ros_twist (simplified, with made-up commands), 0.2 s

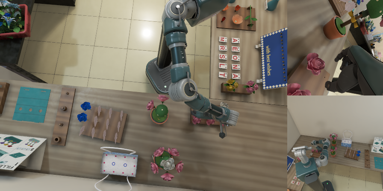R 492 -182 109, -26 17 -95, -55 -84 0, 40, tips 15 9 124, 15 85 126, 6 43 73, -10 40 65, -21 39 59. Base. Camera 467 -546 1238, -20 11 -97, 49 87 0

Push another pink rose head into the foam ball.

twist: {linear: {x: 0.088, y: -0.055, z: -0.109}, angular: {x: -0.05, y: 0.00, z: -0.05}}
gripper: {position: 0.040}
thumb: {thumb_x: 0.000, thumb_y: -0.002, thumb_z: 0.003}
index: {index_x: 0.000, index_y: -0.006, index_z: 0.003}
middle: {middle_x: 0.000, middle_y: 0.000, middle_z: -0.004}
ring: {ring_x: 0.000, ring_y: 0.000, ring_z: -0.001}
little: {little_x: -0.002, little_y: 0.000, little_z: 0.003}
cmd_vel: {linear: {x: 0.000, y: 0.000}, angular: {z: 0.00}}
